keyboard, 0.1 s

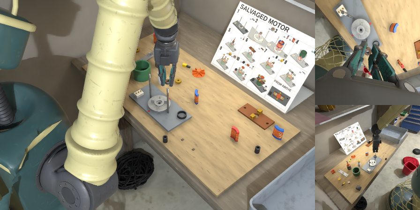R 10 871 1027, 1 100 -1, 99 -2 -16, 17. Base. Camera 1068, -2 70 71, 100 3 0

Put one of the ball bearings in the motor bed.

> a9 f6 w11 q1 x17
